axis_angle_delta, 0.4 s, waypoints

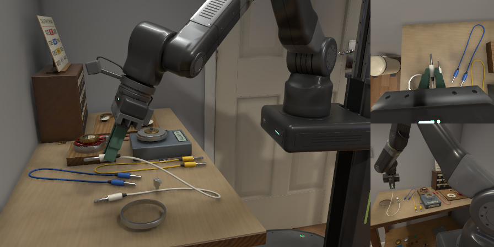R 631 382 122, 41 10 -91, 22 -98 -1, 13. Base. Camera 529 975 363, -7 -95 -30, -100 8 -1

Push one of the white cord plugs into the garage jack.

position: -0.7 -7.7 5.5; rotation: -0.77 0.09 -0.63 0.4; gripper: 0.0
base: 0.0 0.0 0.0
